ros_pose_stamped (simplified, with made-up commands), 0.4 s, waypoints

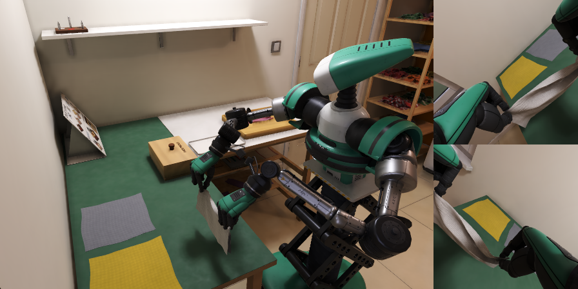R 564 -91 171, 11 0 -99, 98 14 11, 0, tips 12 35 125, 18 47 124, 7 45 63, -10 43 56, -22 42 51. L 564 115 171, 11 1 -99, -99 11 -11, 0, tips 13 -37 124, 17 -50 125, 7 -45 63, -10 -43 56, -22 -42 51. Base. Camera 875 731 815, -36 -81 -47, -91 41 0
right_pose: {position: {x: 0.5643, y: -0.0911, z: 0.1706}, orientation: {x: 0.654, y: 0.755, z: 0.037, w: 0.042}}
right_gripper: {position: 0.0000}
right_thumb: {thumb_x: 0.0125, thumb_y: 0.0346, thumb_z: 0.1248}
right_index: {index_x: 0.0178, index_y: 0.0473, index_z: 0.1244}
right_middle: {middle_x: 0.0067, middle_y: 0.0449, middle_z: 0.0629}
right_ring: {ring_x: -0.0100, ring_y: 0.0429, ring_z: 0.0561}
right_little: {little_x: -0.0221, little_y: 0.0418, little_z: 0.0511}
left_pose: {position: {x: 0.5636, y: 0.1147, z: 0.1712}, orientation: {x: -0.666, y: 0.744, z: -0.032, w: 0.044}}
left_gripper: {position: 0.0000}
left_thumb: {thumb_x: 0.0132, thumb_y: -0.0368, thumb_z: 0.1240}
left_index: {index_x: 0.0168, index_y: -0.0498, index_z: 0.1252}
left_middle: {middle_x: 0.0067, middle_y: -0.0448, middle_z: 0.0629}
left_ring: {ring_x: -0.0101, ring_y: -0.0427, ring_z: 0.0559}
left_little: {little_x: -0.0220, little_y: -0.0422, little_z: 0.0508}
base: {forward: 0.0000, left: 0.0000, turn_left: 0.000}

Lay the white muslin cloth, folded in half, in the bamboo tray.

right_pose: {position: {x: 0.5638, y: -0.0990, z: 0.2141}, orientation: {x: 0.654, y: 0.749, z: 0.070, w: 0.076}}
right_thumb: {thumb_x: 0.0168, thumb_y: 0.0549, thumb_z: 0.1178}
right_index: {index_x: 0.0200, index_y: 0.0306, index_z: 0.1168}
right_middle: {middle_x: 0.0067, middle_y: 0.0450, middle_z: 0.0628}
right_ring: {ring_x: -0.0101, ring_y: 0.0427, ring_z: 0.0562}
right_little: {little_x: -0.0217, little_y: 0.0418, little_z: 0.0511}
left_pose: {position: {x: 0.5657, y: 0.1105, z: 0.2142}, orientation: {x: -0.661, y: 0.743, z: -0.063, w: 0.080}}
left_thumb: {thumb_x: 0.0167, thumb_y: -0.0545, thumb_z: 0.1180}
left_index: {index_x: 0.0206, index_y: -0.0310, index_z: 0.1169}
left_middle: {middle_x: 0.0067, middle_y: -0.0448, middle_z: 0.0628}
left_ring: {ring_x: -0.0103, ring_y: -0.0429, ring_z: 0.0557}
left_little: {little_x: -0.0217, little_y: -0.0422, little_z: 0.0507}
